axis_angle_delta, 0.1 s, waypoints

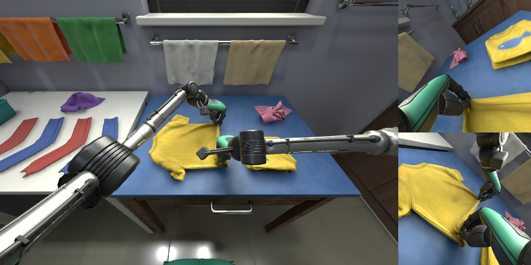R 471 -82 785, -1 0 -100, 99 14 -1, 0, tips 14 47 123, 19 60 125, 3 54 126, -13 52 121, -28 54 109. L 669 -86 784, 5 -13 -99, -37 92 -14, 0, tips 16 -41 125, 22 -54 127, 7 -52 126, -12 -47 122, -28 -49 109. Base. Head 0 33. Camera 183 -1 1217, 70 0 -71, 0 -100 0

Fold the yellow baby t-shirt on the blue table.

right position: 0.0 -0.2 -0.4; rotation: -0.19 -0.21 0.96 0.2; thumb: 0.6 3.3 -1.9; index: 0.1 -1.9 -0.8; middle: 0.1 -1.2 -0.6; ring: 0.0 0.0 0.0; little: 0.0 0.0 0.0
left position: 0.0 -0.2 -0.3; rotation: -0.48 -0.63 0.61 0.4; gripper: 0.0; thumb: 0.4 -3.9 -2.2; index: -0.3 2.4 -1.1; middle: -0.2 1.1 -0.6; ring: 0.0 0.0 0.0; little: 0.0 -0.1 0.0
base: 0.0 0.0 0.0
head: -0.3 0.0
